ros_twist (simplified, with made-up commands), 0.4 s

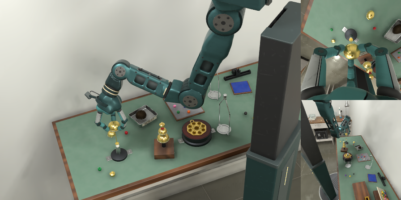R 449 180 992, -1 0 -100, -41 -91 1, 40, tips 0 -27 152, 26 15 152, -25 15 152. Base. Camera -451 1084 2179, 47 -60 -65, -82 -56 -8

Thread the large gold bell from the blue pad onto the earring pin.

twist: {linear: {x: 0.000, y: 0.002, z: -0.008}, angular: {x: 0.00, y: 0.00, z: 0.00}}
gripper: {position: 0.026}
thumb: {thumb_x: 0.000, thumb_y: 0.000, thumb_z: 0.000}
index: {index_x: 0.000, index_y: 0.000, index_z: 0.000}
middle: {middle_x: 0.004, middle_y: 0.002, middle_z: 0.001}
cmd_vel: {linear: {x: 0.000, y: 0.000}, angular: {z: 0.000}}
